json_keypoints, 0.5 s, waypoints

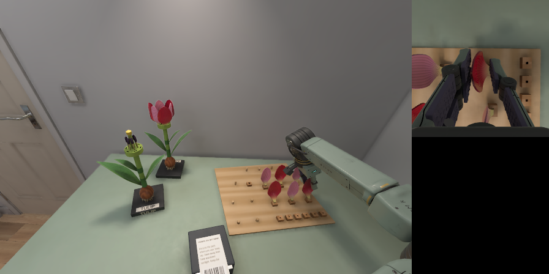R 785 -295 92, 13 -46 -88, -94 -34 4, 24. Base. Head 14 31. Camera 243 22 591, 83 21 -52, 24 -97 0
{"arm": {"points": [769.0, -240.9, 197.8, 805.6, -287.9, 91.4, 764.4, -303.0, 93.0]}, "base": [0.0, 0.0, 0.000], "head": [0.244, 0.549]}

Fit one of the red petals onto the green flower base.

{"arm": {"points": [769.0, -241.2, 197.6, 794.6, -292.4, 91.7, 775.8, -299.3, 92.4]}, "base": [-0.1, 0.0, 0.000], "head": [0.242, 0.549]}
